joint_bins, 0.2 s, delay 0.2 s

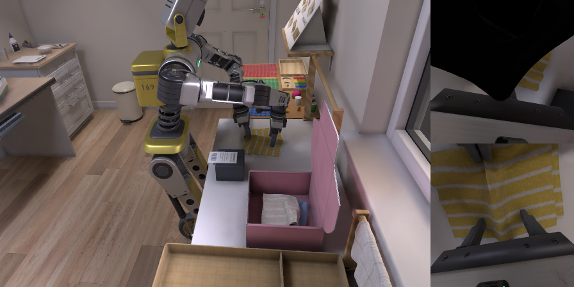R joints 75 -15 -116 51 -78 67 -113, 406 105 15, -15 1 -99, 6 100 0, 75. L joints 49 41 -92 128 35 -85 87, 298 109 43, 23 -4 -97, -6 -100 2, 2. Torso joints 434. Base. Camera 256 -1125 810, -8 83 -55, 100 5 -6

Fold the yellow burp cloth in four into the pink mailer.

128 128 128 129 127 127 129 163 128 128 128 128 128 128 128 1 128 128 128 128
